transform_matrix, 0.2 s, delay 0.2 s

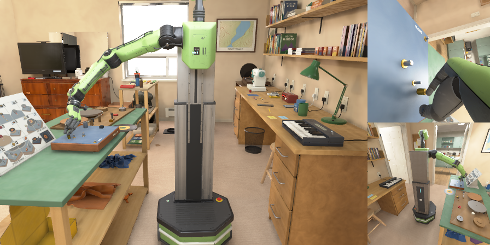R 270 -671 79, 41 -44 -80, 74 67 1, 11, tips 15 28 124, 15 64 125, 7 44 74, -10 40 66. Base. Camera 1516 -134 475, -96 4 -27, 4 100 0
matrix: -0.530 0.744 0.407 0.270 0.597 0.668 -0.444 -0.671 -0.603 0.008 -0.798 0.079; gripper: 0.011; thumb: 0.015 0.028 0.124; index: 0.015 0.064 0.125; middle: 0.007 0.044 0.074; ring: -0.010 0.040 0.066
base: 0.000 0.000 0.000

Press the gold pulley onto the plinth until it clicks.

matrix: -0.495 0.772 0.399 0.268 0.620 0.636 -0.460 -0.669 -0.609 0.019 -0.793 0.073; gripper: 0.013; thumb: 0.015 0.027 0.124; index: 0.015 0.068 0.126; middle: 0.006 0.043 0.074; ring: -0.010 0.040 0.065
